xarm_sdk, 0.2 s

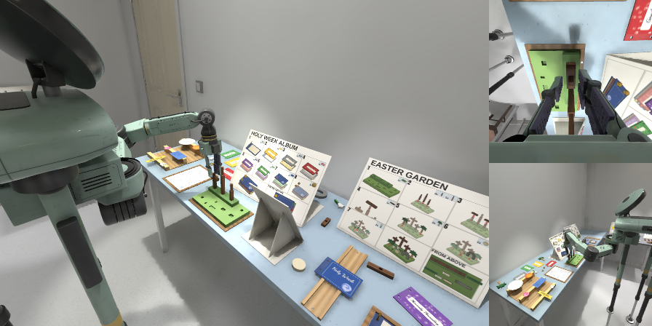R 633 128 925, 0 -14 -99, 100 -1 0, 27. Base. Camera 111 -615 1439, 61 64 -46, 73 -68 2
arm.set_servo_cartesian([633.0, 127.9, 924.5, 179.9, 8.1, 89.6])
arm.set_gripper_position(195)
base.move(0.0, 0.0, 0.0)

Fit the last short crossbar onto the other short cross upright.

arm.set_servo_cartesian([634.1, 134.9, 954.5, 180.0, 8.1, 89.6])
